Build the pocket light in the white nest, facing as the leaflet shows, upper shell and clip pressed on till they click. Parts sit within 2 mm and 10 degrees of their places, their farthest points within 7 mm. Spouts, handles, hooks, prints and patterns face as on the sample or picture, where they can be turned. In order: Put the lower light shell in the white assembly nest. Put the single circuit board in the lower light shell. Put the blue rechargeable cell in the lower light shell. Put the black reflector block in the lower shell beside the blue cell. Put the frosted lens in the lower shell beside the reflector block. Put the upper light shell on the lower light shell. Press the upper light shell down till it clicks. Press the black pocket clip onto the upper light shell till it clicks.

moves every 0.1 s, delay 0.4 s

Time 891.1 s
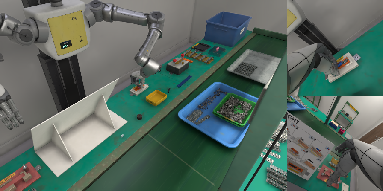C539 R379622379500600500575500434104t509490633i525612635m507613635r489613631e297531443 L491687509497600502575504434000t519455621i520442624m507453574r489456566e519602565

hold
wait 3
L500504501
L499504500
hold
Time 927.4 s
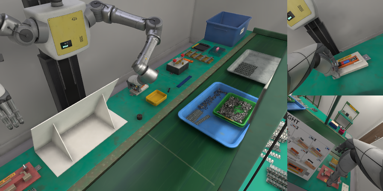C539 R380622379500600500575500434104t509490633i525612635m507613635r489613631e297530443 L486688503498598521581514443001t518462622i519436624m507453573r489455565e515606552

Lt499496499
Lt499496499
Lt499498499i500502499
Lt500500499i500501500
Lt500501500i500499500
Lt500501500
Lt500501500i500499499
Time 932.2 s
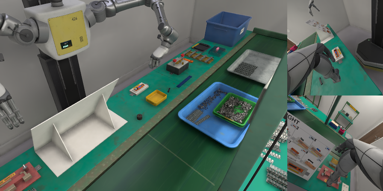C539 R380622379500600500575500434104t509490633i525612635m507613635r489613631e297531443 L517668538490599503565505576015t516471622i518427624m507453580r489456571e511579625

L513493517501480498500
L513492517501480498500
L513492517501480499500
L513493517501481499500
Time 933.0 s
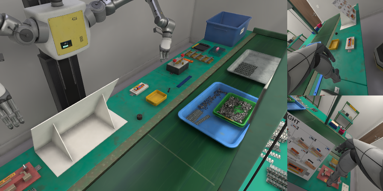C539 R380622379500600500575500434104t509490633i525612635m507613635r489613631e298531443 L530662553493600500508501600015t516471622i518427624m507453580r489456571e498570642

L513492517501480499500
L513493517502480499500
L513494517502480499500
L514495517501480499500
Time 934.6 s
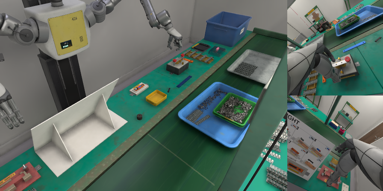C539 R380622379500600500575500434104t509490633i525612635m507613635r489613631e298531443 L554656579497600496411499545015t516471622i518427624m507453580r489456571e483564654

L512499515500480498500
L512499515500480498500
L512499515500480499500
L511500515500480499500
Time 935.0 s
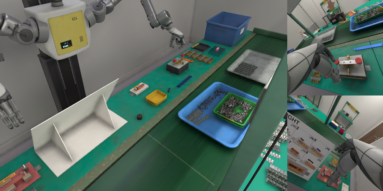C539 R380622379500600500575500434104t509490633i525612635m507613635r489613631e298531443 L559656586499600495401500517015t516471622i518427624m507453580r489456571e484564654

L511500515500480499500
L512503515501480498500
L512509515501481498500
L512516515501480499500
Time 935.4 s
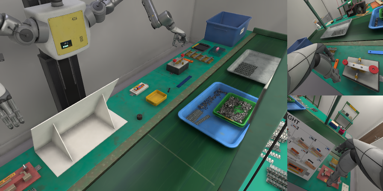C539 R380622379500600500575500434104t509490633i525612635m507613635r489613631e298531443 L565656592502600494401502488015t516471622i518427624m507453580r489456571e486565653

L512523515501480499500e519512485
L512527515501480499500
L512528514501480498500
L511530515501480498500
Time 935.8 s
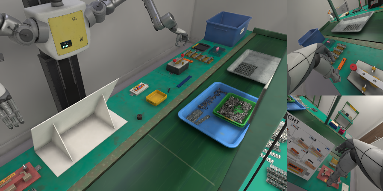C539 R380622379500600500575500434104t509490633i525612635m507613635r489613631e298531443 L571659598506600496409504460015t516471622i518427624m507453580r489456571e490568650

L511530515501481499500
L510528513501483499500
L508524510501486499500
L505517507501490499500
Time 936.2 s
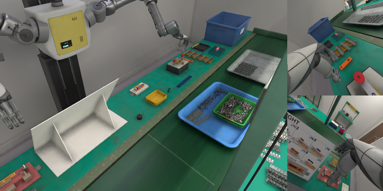C539 R380622379500600500575500434104t509490633i525612635m507613635r489613631e298531443 L576671605508600499425505434015t516471622i518427624m507453580r489456571e497574644

L502510504500494499500
L500505503
hold
hold
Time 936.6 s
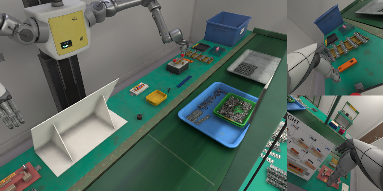C539 R380622379500600500575500434104t509490633i525612635m507613635r489613631e298531443 L581682610509600501442506419015t516471622i518427624m507453580r489456571e504582637

hold
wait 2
L499498499
hold
hold
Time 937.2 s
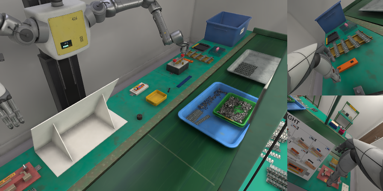C539 R380622379500600500575500434104t509490633i525612635m507613635r489613631e298531443 L581685611510600502445507417015t516471622i518427624m507453580r489456571e506584635

L499499500
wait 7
L501500498
L505502496
L509506493501499500500
L511509492
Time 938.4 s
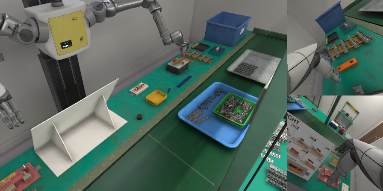C539 R380622379500600500575500434104t509490633i525612635m507613635r489613631e298531443 L581684610510600502445507417015t516471622i518427624m507453580r489456571e506584635

L509511493
L504511496
L501510499
L499509500
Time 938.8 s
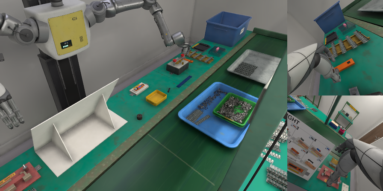C539 R380622379500600500575500434104t509490633i525612635m507613635r489613631e298531443 L584686608509600502445507417015t516471622i518427624m507453580r489456571e507586633

L499506501
L499503500
hold
hold
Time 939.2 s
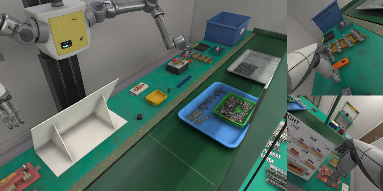C539 R380622379500600500575500434104t509490633i525612635m507613635r489613631e298531443 L586691606509600503445507417015t516471622i518427624m507453580r489456571e510591629

Lt500498500i500502500
Lt501495500i501505500
hold
Lt501495500i501505500
Lt501495500i500505500
Lt500498499i500502499m500500499r500500499
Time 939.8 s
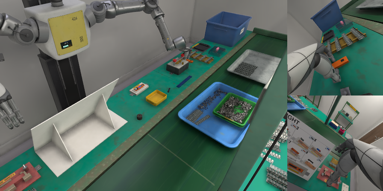C539 R380622379500600500575500434104t509490633i525612635m507613635r489613631e298531443 L586693606509600503445507417015t516471622i518427624m507453580r489456571e510592628

Lt500498499i500502498m500500497r500500497
hold
Lt500496499i500504499m500500497r500500497
Lm500500497r500499497
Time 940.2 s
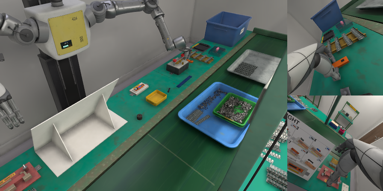C539 R380622379500600500575500434104t509490633i525612635m507613635r489613631e298531443 L586693606509600503445507417008t517467623i518432624m507453580r489456571e510592628

hold
hold
L500496500
L500494500
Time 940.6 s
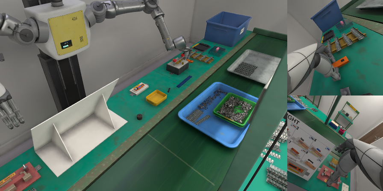C539 R380622379500600500575500434104t509490633i525612635m507613635r489613631e298531443 L586693606509600503445507417008t517467622i518432623m507453577r489456568e510592628

L499491500
L498490501
L499490501e500492499
L499493500e501495498
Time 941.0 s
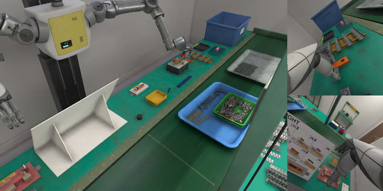C539 R380622379500600500575500434104t509490633i525612635m507613635r489613631e298531443 L586692606509600503445507417008t517466622i518432624m507453575r489455566e510592628

L499496500
L499498501
hold
hold
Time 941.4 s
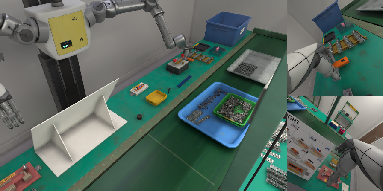C539 R380622379500600500575500434104t509490633i525612635m507613635r489613631e298531443 L586689607510599503445507417008t517466622i518432624m507453575r489455566e509589629

L499496500
L499492500
L499483500
L499473500
L499461500
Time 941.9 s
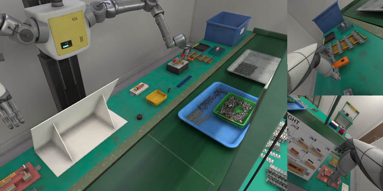C539 R380622379500600500575500434104t509490633i525612635m507613635r489613631e298531443 L586688607509600503445507417008t517466622i518432624m507453575r489455566e509589629

L498454499500501500500
L495455495500503500500
L491462492500506501500
L486475486500510501500t500497499m500499499r500500499
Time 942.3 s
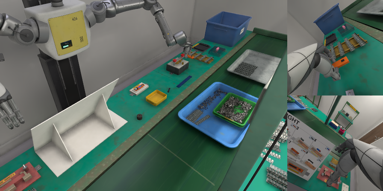C539 R380622379500600500575500434104t509490633i525612635m507613635r489613631e298531443 L586682606510599503445507417008t517466622i518432624m507453575r489455566e508586631

L480485481500514500500
L476493476500517500500
L474498474500519500500t500497500
L474500474499519500500t500497500
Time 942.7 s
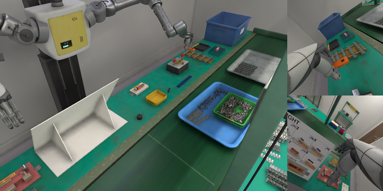C539 R380622379500600500575500434104t509490633i525612635m507613635r489613631e298531443 L585664604510600502442507419008t517466622i518432624m507453575r489455566e503577637

L474500474499519501500t499497499
L474500475500519501500t500496499
L473500474500519501500t500496499
L473500474499519500500t499497499e496494503
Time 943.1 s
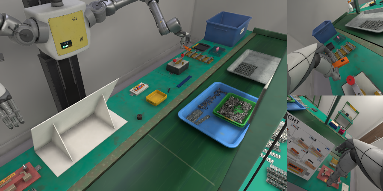C539 R380622379500600500575500434104t509490633i525612635m507613635r489613631e298531443 L575660595510599500424508435008t517467622i518432624m507452574r489455565e499574641

Re498503497 L474500474499519500500t499497499
L474499473499519501500t499497499
L474500474499520501500t499496499
L474499474499520501500t499496499
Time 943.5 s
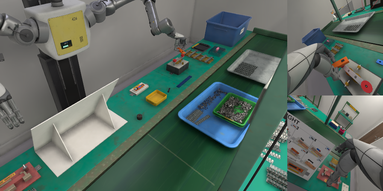C539 R380622379500600500575500434104t509490633i525612635m507613635r489613631e298531443 L564661584509600498409508459008t517467622i518432624m507452574r489455565e496573644

L474499474500519500500t499496499
L474499475500519500500t499497499
L474500474499519501500t499497499
L474500474499519501500t499497499
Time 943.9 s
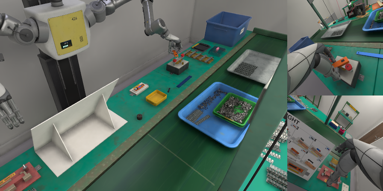C539 R380622379500600500575500434104t509490633i525612635m507613635r489613631e297531442 L555661574508600495402507482008t517467622i518432624m507452574r489455565e495571646

L474500474499519501500t499496499
L475499475500519500500t499496499
L474499474500519500500t499496499
L474500474499519501500t499497499
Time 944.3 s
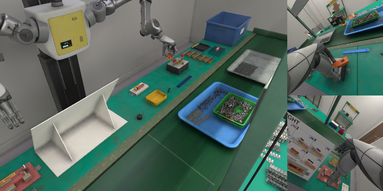C539 R380622379500600500575500434104t509490633i525612635m507613635r489613631e297531442 L542661561506600493401507514008t517467622i518432624m507452574r489455565e495572646

L474501473499518501500t499497499
L472504472499515500500t499497499e513508486
L470508470500512500500t499496499
L468513467500508500500t499496499
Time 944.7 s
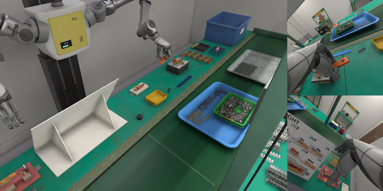C539 R380622379500600500575500434104t509490633i525612635m507613635r489613631e297531442 L531661550504600492409507541008t517467622i518432624m507452574r489455565e497573644

L466517466500504501500t499496499
L465520465t499497499
L465521465t499497499e526536454
L466522466t499497499e522538451
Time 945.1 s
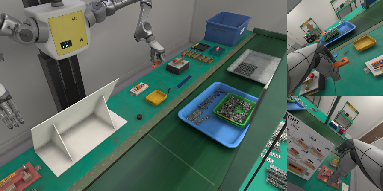C539 R380622379500600500575500434104t509490633i525612635m507613635r489613631e297531443 L520663538502600491420507560008t517467622i518432624m507452574r489455565e502577639

L469521468t499496499e517536452
L475520475t499496499e511531460
L481519483t499496499
L489517492t499497499
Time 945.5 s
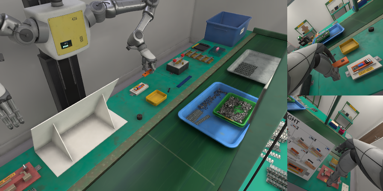C539 R380622379500600500575500434104t509490633i525612635m507613635r489613631e297531443 L507670525500600491422506563008t517467622i518432624m507452574r489455565e513591622

L496514498t499497499
L499509500t499497499
L500505501t499496499
L500503501t499496499
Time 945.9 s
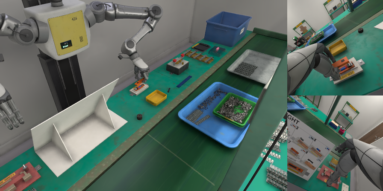C539 R380622379500600500575500434104t509490633i525612635m507613635r489613631e297531443 L494680512501600491422506563008t517467622i518432624m507452574r489455565e518604606

Lt499496499
Lt499497499
Lt499497499
Lt499497499
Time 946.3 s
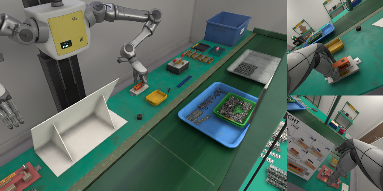C539 R380622379500600500575500434104t509490633i525612635m507613635r489613631e297531443 L493684511501600491422506563008t517467622i518432624m507452574r489455565e517608604

Lt499496499
Lt499496499
Lt499496499
Lt499497499
Lt499497499
Lt499497499
Lt499496499
Lt499496499
L500500502t499496499
Lt499497499
Lt499497499
Lt499497499
Lt499496499
Lt499496499
